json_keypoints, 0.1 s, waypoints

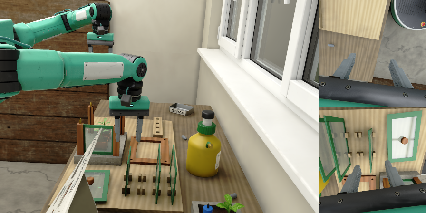R 614 -222 170, 0 0 -100, -99 -15 0, 50. L 451 316 283, 0 0 -100, -100 1 0, 70. Base. Camera 668 -1088 567, 4 95 -32, 100 -2 6
{"right": {"points": [614.6, -221.6, 290.4, 648.8, -216.4, 170.3, 579.7, -226.9, 170.5]}, "left": {"points": [450.6, 315.4, 402.6, 405.5, 316.1, 282.5, 496.0, 315.5, 282.6]}, "base": [0.0, 0.0, 0.000]}

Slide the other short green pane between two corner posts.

{"right": {"points": [625.8, -236.0, 285.5, 661.3, -236.2, 165.7, 591.4, -236.0, 165.4]}, "left": {"points": [450.4, 317.2, 402.2, 405.5, 316.9, 282.1, 495.9, 316.7, 282.3]}, "base": [-0.1, 0.3, 0.000]}
